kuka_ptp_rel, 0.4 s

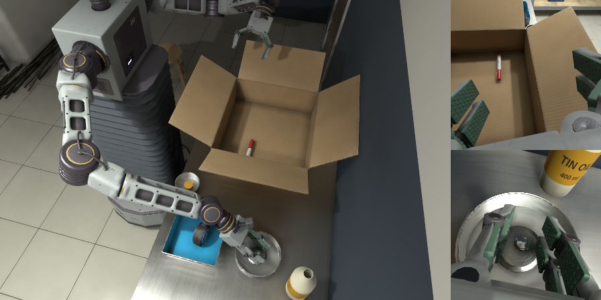R joints 83 66 -106 76 -130 24 53, 758 -575 944, 76 -15 -63, -19 -98 1, 39. L joints 62 38 -39 95 -69 88 -25, 564 70 1223, -14 -79 -59, -95 -5 30, 112. Torso joints 402. Camera 734 -958 1997, -14 58 -80, 97 25 1

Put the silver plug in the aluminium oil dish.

R: PTP_REL {A1 3.72, A2 3.02, A3 -1.52, A4 4.64, A5 0.54, A6 2.38, A7 -0.50}
L: PTP_REL {A1 0.05, A2 0.01, A3 0.03, A4 0.05, A5 0.02, A6 0.02, A7 0.08}
